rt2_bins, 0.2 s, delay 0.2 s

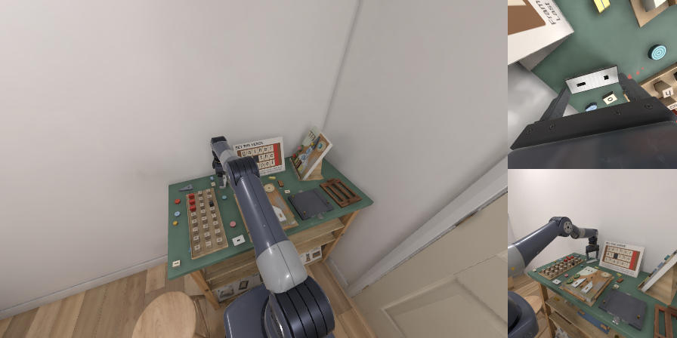R 735 45 35, 1 3 -100, -94 33 0, 94. Base. Camera 21 124 702, 71 -27 -65, -35 -94 0

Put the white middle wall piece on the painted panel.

0 128 128 127 128 128 128 1 128 128 128
